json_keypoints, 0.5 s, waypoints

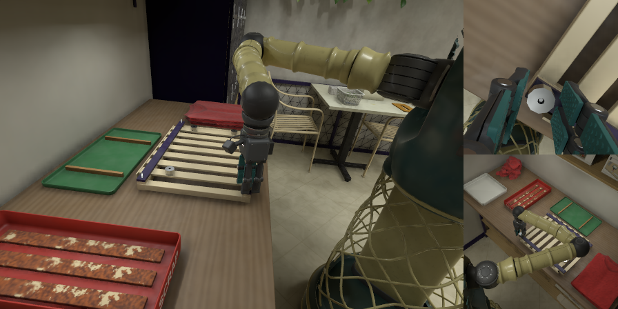R 538 -387 65, 0 0 -100, -51 -86 1, 36. Base. Camera 971 -38 457, -62 -61 -49, -73 68 8
{"arm": {"points": [538.3, -386.5, 185.4, 552.0, -362.9, 65.3, 523.6, -411.2, 65.6]}, "base": [0.0, 0.0, 0.000]}

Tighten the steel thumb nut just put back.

{"arm": {"points": [537.6, -386.1, 186.2, 524.7, -361.8, 66.1, 550.6, -411.5, 66.4]}, "base": [-0.1, 0.0, 0.000]}
